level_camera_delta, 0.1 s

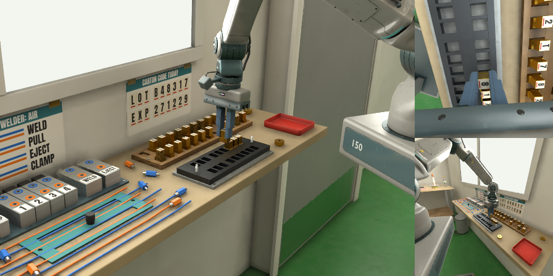R 59 497 1280, -3 100 -4, -80 0 60, 15. Base. Camera 1329, 1 37 93, 100 -3 0

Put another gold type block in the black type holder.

R499499500495500504485 B500500500
